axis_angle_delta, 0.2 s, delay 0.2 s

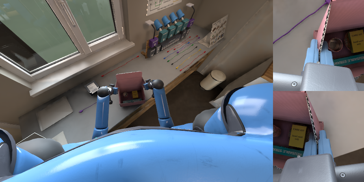R 516 -160 185, 56 19 -81, 32 -95 0, 6. L 517 105 184, 55 -20 -81, -34 -94 0, 6. Base. Camera 95 -10 875, 47 -8 -88, -16 -99 0

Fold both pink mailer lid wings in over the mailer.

right position: -0.3 1.8 0.0; rotation: 0.00 0.00 -1.00 16.1; gripper: 0.0
left position: -0.3 -1.7 0.0; rotation: 0.00 0.00 1.00 16.6; gripper: 0.0
base: 0.0 0.0 0.0
